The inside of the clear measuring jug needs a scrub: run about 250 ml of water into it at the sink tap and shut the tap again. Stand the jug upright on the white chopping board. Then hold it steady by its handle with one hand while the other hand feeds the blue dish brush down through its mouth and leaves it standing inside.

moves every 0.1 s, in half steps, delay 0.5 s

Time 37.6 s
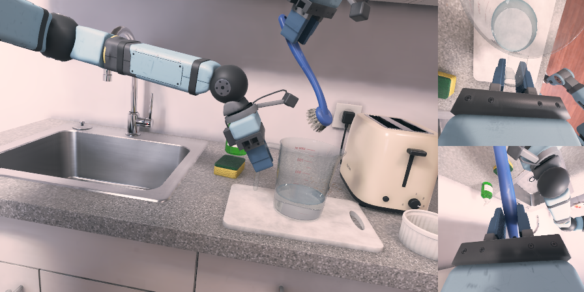C517 R535492422470589535427502431024e530473310 L529556410550586492484500401022e410503440

R501552498
R503572495 L500500500
R504578493
R505582492499500502500
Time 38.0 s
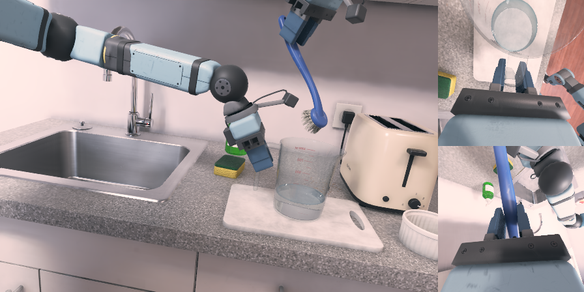C517 R535492423469588536425501434024e530474310 L529556410550586492484500401022e410503440

R507580493
R507582493
R507578493
R505564492
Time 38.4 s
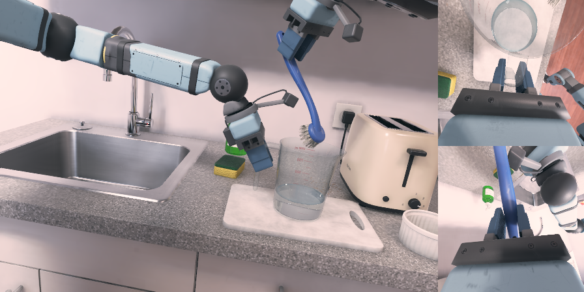C517 R535504422469588536425501434024e534483308 L529556410550586492484500401022e410503440

R504548493
R503536495
R501526498500500500528
R501516498
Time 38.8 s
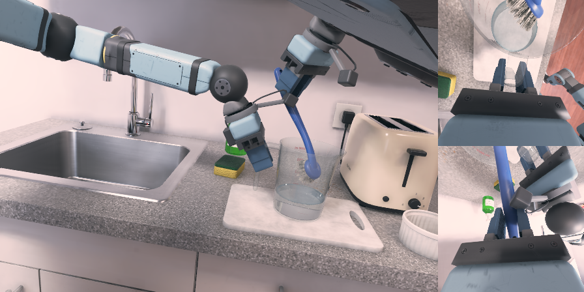C517 R537520421469588535425500434024e536491306 L529556410550586492484500401022e410503440

hold
R500502500
hold
hold
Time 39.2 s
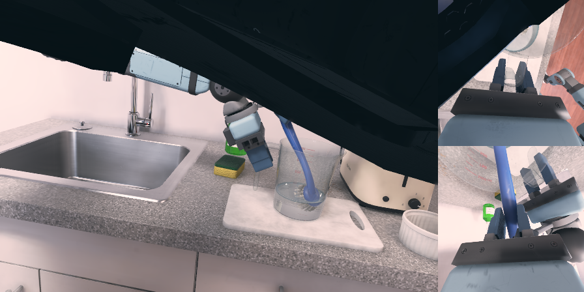C517 R538532419469588536425500434024e537497304 L529556410550586492485500401022e410503440

hold
hold
R516496482
R532492461500500500540 L500504500501500503538
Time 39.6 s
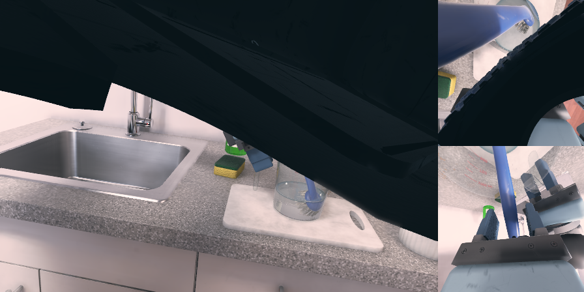C517 R538534419469588535425500434052e537498304 L529556410550586492485500401022e410503440

R548488440500500500540
R553482429500500500540 L501502498
R549478420500500500519e561514423
R542476415 L500496500
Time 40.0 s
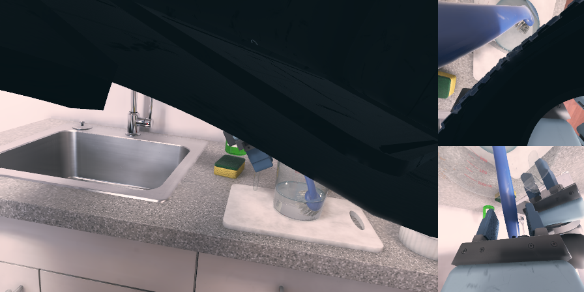C517 R538534419469588535425500434052e537498304 L529556410550586492485500401022e410503440

R541476414 L490478501
R540474416 L482454503500500500534
R538474418 L471432505
R535476423 L462418507
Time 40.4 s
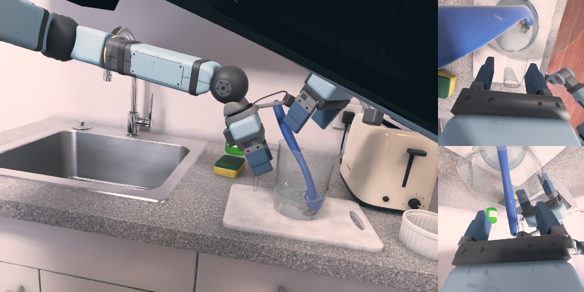C517 R547531407469588536425500434093e549500292 L529556410549587492484500401060e410503440

R527482439 L461414506e461458513
R519488460 L462418507e462458511
R510494480 L471438505e469470508
R503498495 L481460504
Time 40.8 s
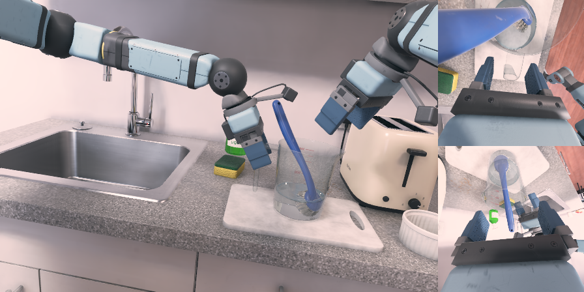C517 R556526389469588536425501434094e560501274 L527551410549587492485500401060e408501441

L492480502
L498494503
hold
L500500500
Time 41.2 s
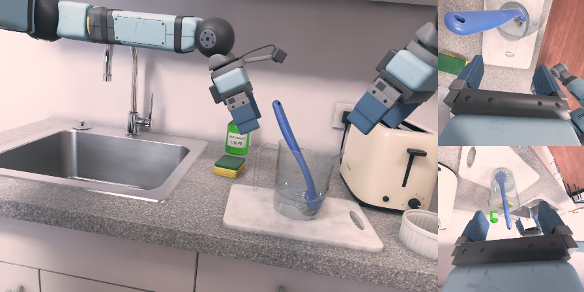C517 R563522375469588536425501434094e566501261 L519533411550587493485500401094e400492444

hold
hold
hold
hold
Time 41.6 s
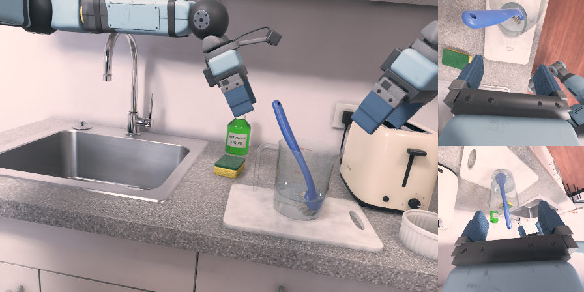C517 R563521375469588536425500434094e567501261 L516527411549587492485500401094e397490444

hold
hold
hold
hold
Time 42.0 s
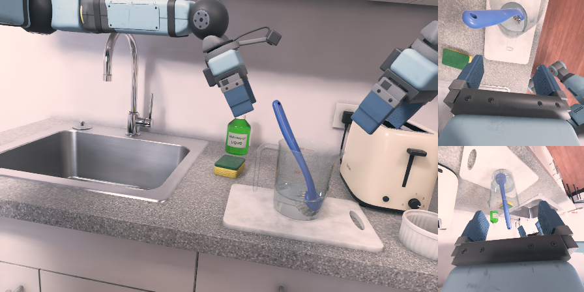C517 R563521375469588535425500434094e567501261 L516527411549587492485500401094e397490444

hold
hold
hold
hold
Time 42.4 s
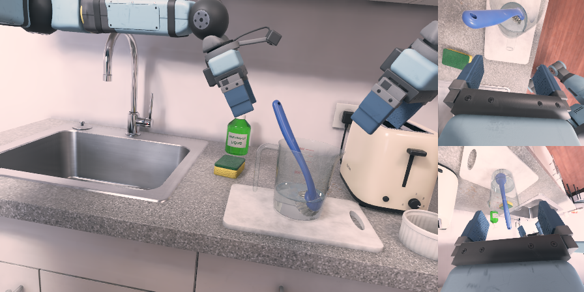C517 R563521375469588535425500434094e567501261 L516527411549587492485500401094e397490444

hold
hold
hold
hold
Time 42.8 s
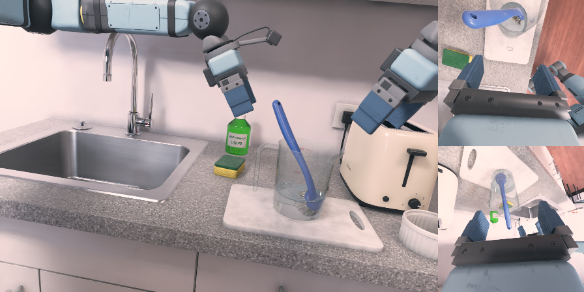C517 R563521375469588535425500434094e567501261 L516527411549587492485500401094e397490444

hold
hold
hold
hold
